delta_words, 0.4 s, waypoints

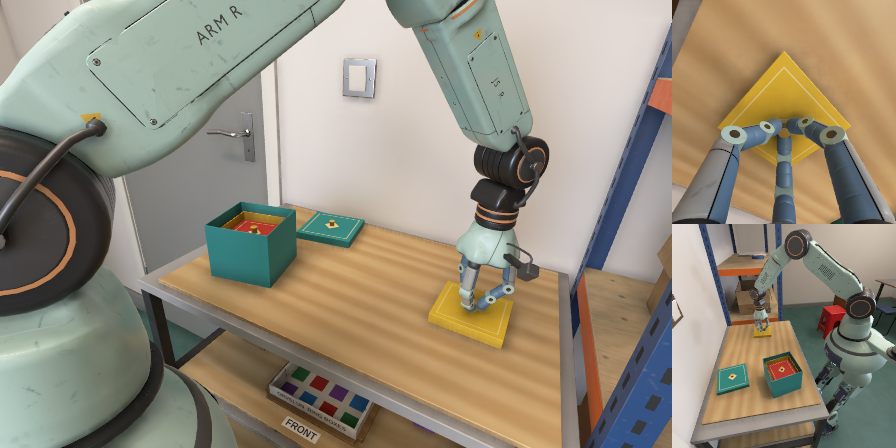R 252 376 501, -1 100 0, -96 -1 29, 8, tips 0 -11 147, 11 6 147, -11 7 147. Base. Camera 417, 1 43 90, 100 -3 0

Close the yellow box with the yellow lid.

R up 10 close 8t500515491i480489486m519488486
